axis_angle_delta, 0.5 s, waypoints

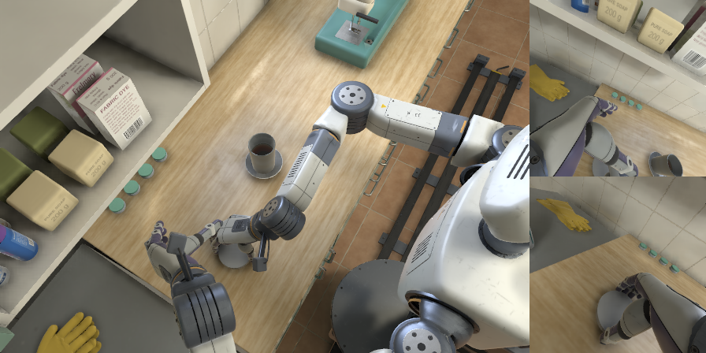R 493 214 16, -3 21 -98, 96 27 3, 79, tips 15 -1 126, 21 92 126, 4 94 125, -13 93 122, -28 94 107. L 529 261 276, 26 -78 -57, -84 -47 26, 96, tips 15 12 123, 21 -106 124, 4 -106 125, -13 -107 122, -28 -104 102. Camera 258 367 953, 27 -35 -90, -85 -53 -4

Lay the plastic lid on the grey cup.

right position: 0.2 -0.7 2.4; rotation: 0.01 0.21 -0.98 0.5; gripper: 6.4; thumb: 0.0 0.7 0.1; index: 0.0 -0.4 0.0; middle: 0.0 -0.4 0.0; ring: 0.0 -0.4 0.0; little: 0.0 -0.4 0.2
left position: 0.0 0.0 0.0
